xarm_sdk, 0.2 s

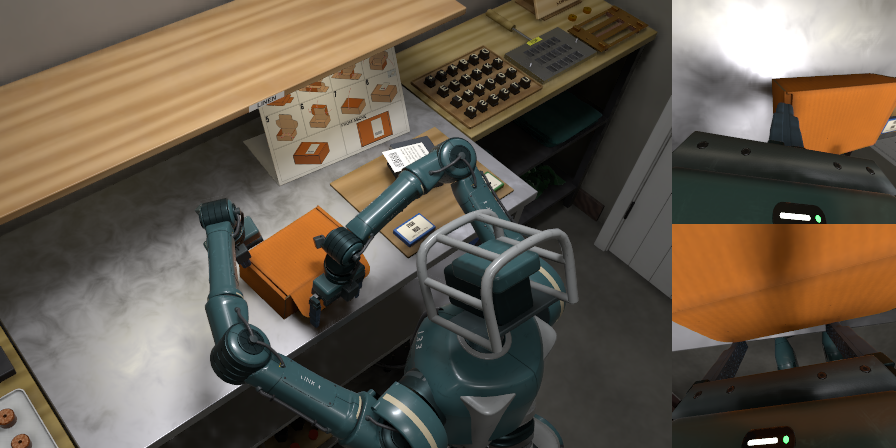R 348 32 36, 1 0 -100, -9 -100 -1, 110. L 547 111 88, 0 -30 -95, -30 -91 29, 0. Base. Camera -200 783 1377, 40 -52 -75, -75 -66 7
right.set_servo_cartesian([347.6, 31.7, 35.7, -179.7, -0.3, -5.0])
right.set_gripper_position(847)
left.set_servo_cartesian([547.3, 110.8, 88.0, 163.3, -4.9, -16.5])
left.set_gripper_position(0)
base.move(0.0, 0.0, 0.0)

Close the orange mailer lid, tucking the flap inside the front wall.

right.set_servo_cartesian([350.8, 31.4, 35.1, -179.9, -0.2, -5.2])
right.set_gripper_position(846)
left.set_servo_cartesian([547.5, 111.2, 70.3, 164.3, -3.7, -16.6])
left.set_gripper_position(1)
base.move(0.1, 0.1, 0.0)
